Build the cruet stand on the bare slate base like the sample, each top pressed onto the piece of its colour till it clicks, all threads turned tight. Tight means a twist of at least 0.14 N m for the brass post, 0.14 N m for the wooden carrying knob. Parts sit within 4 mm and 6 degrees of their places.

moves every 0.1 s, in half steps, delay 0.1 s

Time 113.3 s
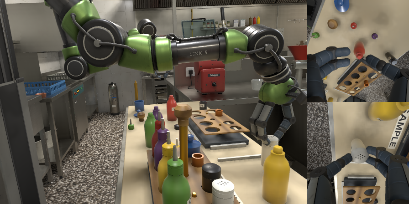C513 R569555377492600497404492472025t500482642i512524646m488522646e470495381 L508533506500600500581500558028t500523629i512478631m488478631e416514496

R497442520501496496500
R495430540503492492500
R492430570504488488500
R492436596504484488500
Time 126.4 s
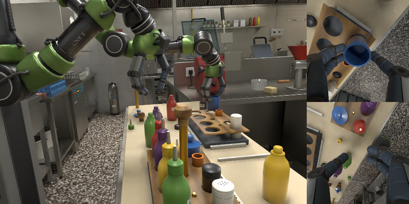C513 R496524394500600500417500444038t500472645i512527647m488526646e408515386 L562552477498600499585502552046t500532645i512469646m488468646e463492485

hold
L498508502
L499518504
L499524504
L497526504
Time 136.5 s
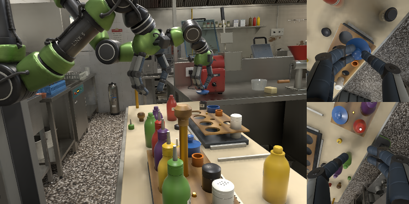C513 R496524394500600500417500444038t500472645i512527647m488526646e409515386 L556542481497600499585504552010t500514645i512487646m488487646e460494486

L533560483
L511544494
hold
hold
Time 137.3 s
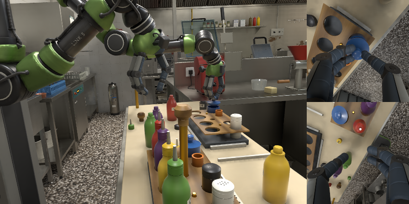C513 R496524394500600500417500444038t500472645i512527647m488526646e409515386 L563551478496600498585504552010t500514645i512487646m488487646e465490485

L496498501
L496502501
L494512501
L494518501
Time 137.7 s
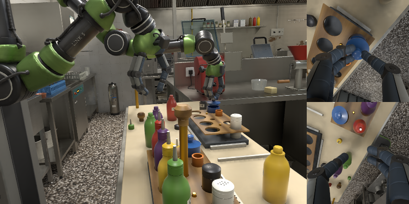C513 R496524394500600500417500444038t500472645i512527647m488526646e408515386 L563552478496600498585504552010t500514645i512487646m488487646e464490485

L494522501
L496518499
hold
hold
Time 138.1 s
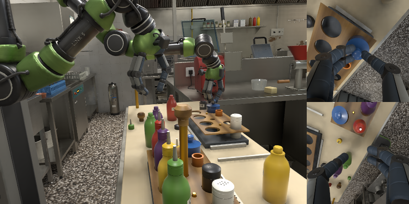C513 R496524394500600500417500444038t500472645i512527647m488526646e409515386 L562555478496600498585504552010t500514645i512487646m488487646e464491485

L498500502
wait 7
Lt500496499i500504499m500504499
Lt500499500i500501500m500501500
Lt500502500i500498500m500498500
Lt500503500i500497500m500497500
Lt500504500i500496500m500496500
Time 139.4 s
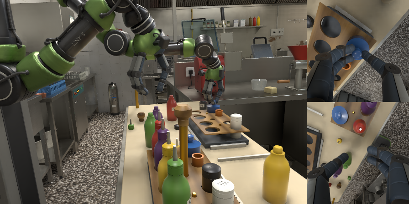C513 R496524394500600500417500444038t500472645i512527647m488526646e409515386 L562555478496600498585504552013t500516645i512485646m488486647e464490485

hold
L498498502m500497500
Lt500502500i500498500
Lm500498500
hold
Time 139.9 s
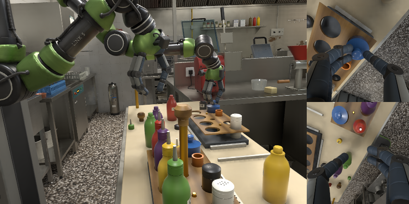C513 R496524394500600500417500444038t500472645i512527647m488526646e409515386 L562555478496600498585504552022t500520645i512481646m488481647e464491485

L496490501t500506500i500494500m500494500
L496476501t500506500i500494500m500494500
L494456501t500508500i500492500m500492500
L492438499500496500500t500508500i500492500m500492500
L477436494500488498500t500507500i500493500m500493500
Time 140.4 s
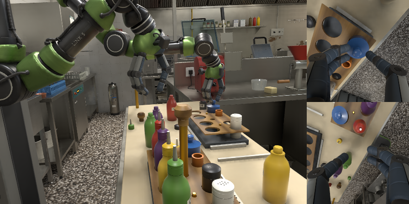C513 R496524394500600500417500444038t500472645i512527647m488526646e409515386 L562550478496600498585504553038t500528645i512473646m488473647e463491485

L451450488502474498500t500505500i500494500m500495500
L422476481502456498500m500497500
L397504475504442499500
L379524470505430497500
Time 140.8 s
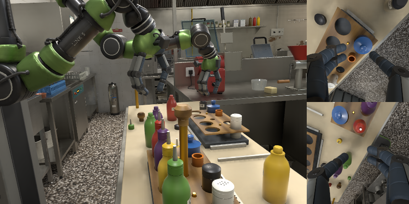C513 R496524394500600500417500444038t500472645i512527647m488526646e409515386 L555545476498600498576503565047t500533645i512468646m488469647e456497484

L372540466505426497500
L372550466502424498500
L375560469502426498500
L393574472502432500500
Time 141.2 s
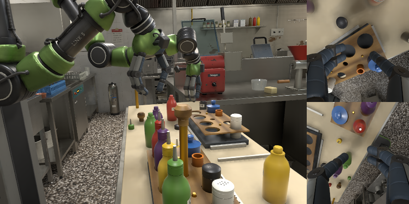C513 R496524394500600500417500444038t500472645i512527647m488526646e409515386 L533552470500600499541501591048t500533645i512468646m488468647e444504482

L420592479502444500500
L450596485502460500500
L473590493
L486566498
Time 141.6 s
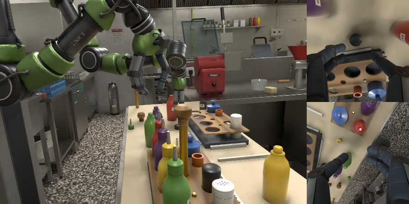C513 R496524394500600500417500444038t500472645i512527647m488526646e409515386 L523565467500600500517499598048t500533645i512468646m488468647e440506481

L494538499
hold
L498504500498500500500
hold
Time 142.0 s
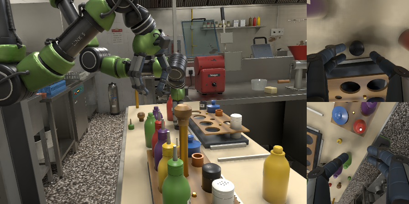C513 R496524394500600500417500444038t500472645i512527647m488526646e409515386 L522571466500600501515499599048t500533645i512468646m488468647e440506481

L498500502
hold
L498504502t500497500i500502500m500502500
L498512502t500486497i500511498m500511498
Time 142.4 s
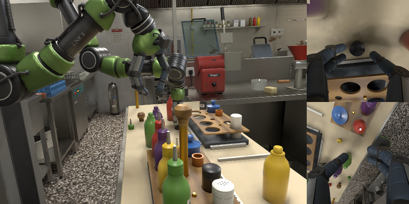C513 R496524394500600500417500444038t500472645i512527647m488526646e409515386 L522571466500600500515500599048t500533645i512468646m488468647e440506481

L496522499500500502500t500496500i500503500m500503500
L498528500t500485495i500513497m500513497
L498526500t500505501i500498501m500497501
L498518502m500497501
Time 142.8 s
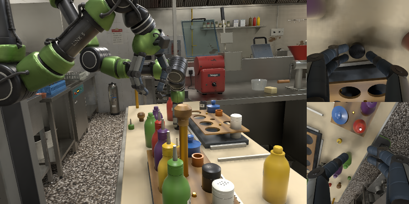C513 R496524394500600500417500444038t500472645i512527647m488526646e409515386 L522575466499600500515500599028t500522643i512476645m488477645e441505481

Lt500509503
hold
Lt500496501i500504500m500505500
Lt500495500
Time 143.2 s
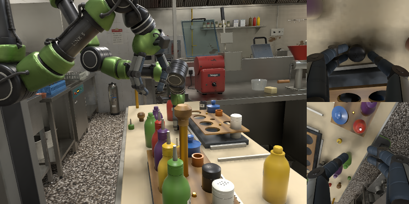C513 R496524394500600500417500444038t500472645i512527647m488526646e409515386 L522577466499600500515500599040t500530646i512472647m488472647e441505481

Lt500495500i500505500
Lt500494500i500505500m500505500
Li500505500m500505500
Lt500499500i500501500m500501500
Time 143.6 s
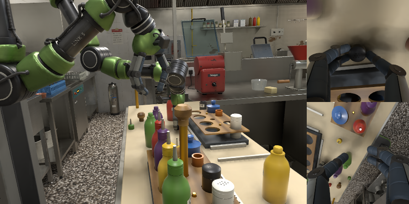C513 R496524394500600500417500444038t500472645i512527647m488526646e409515386 L522577466499600500515500599029t500524646i512477647m488478647e441505481

Lt500484494i500512496m500512496
Lt500469484i500523490m500524490
Lt500460475i500532485m500533484
Lt500462477
L498490500i500533485m500534484
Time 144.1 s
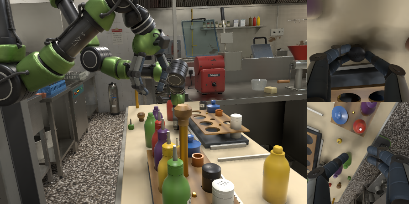C513 R496524394500600500417500444038t500472645i512527647m488526646e409515386 L522577466499600500515500599025t500520644i512478646m488478647e441505481

L498476500t500464479
L497456504
L499434508
L507414521
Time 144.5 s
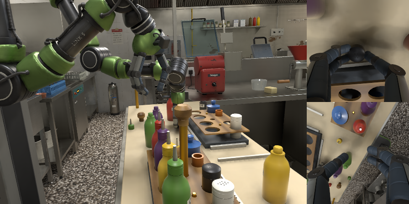C513 R496524394500600500417500444038t500472645i512527647m488526646e409515386 L522573466499600500515500599025t500520644i512478646m488478647e440506481

L520404540500498498500
L539406559
L554416576
L565428582
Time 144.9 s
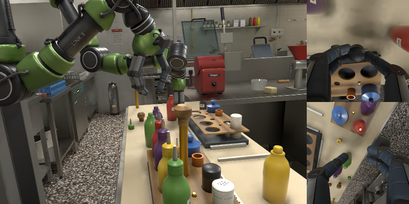C513 R496524394500600500417500444038t500472645i512527647m488526646e409515386 L527557474500600500514500599025t500520644i512478646m488478647e442505483

L571436585
L566446576
L554456564
L535470544
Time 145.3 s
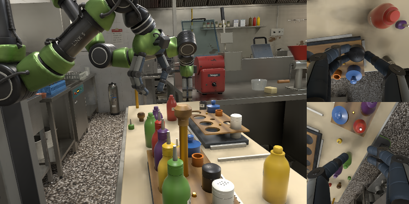C513 R496524394500600500417500444038t500472645i512527647m488526646e409515386 L537549485500600500514500599025t500520644i512478646m488478647e451501486

L518482525
hold
hold
L500498502
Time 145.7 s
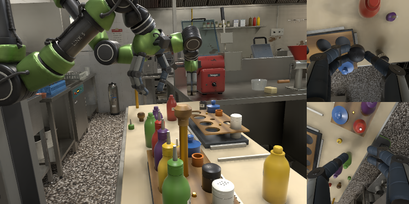C513 R496524394500600500417500444038t500472645i512527647m488526646e409515386 L541546489500600500514500599025t500520644i512478646m488478647e453499487

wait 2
R498504502 L498504502
R498518502e502518500 L498516502t500465480i500534484m500534483e502516500
R498534500e502536500 L496534499e502534500
R498546500e504550501 L496546499e504548499
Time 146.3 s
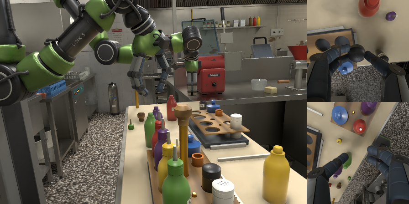C513 R496526394500600500417500444038t500472645i512527647m488526646e408517386 L541548490500600500514500599025t500520644i512478646m488478647e453501487

R498546500e506552499 L498548500e504550499
R498536500e504540501 L498536500e504538501
hold
L498506502
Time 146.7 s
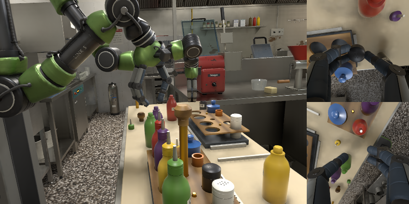C513 R496532394500600500417500444038t500472645i512527647m488526646e409524386 L541555489500600500514500599025t500520644i512478646m488478647e453508487

hold
hold
R498500502
hold
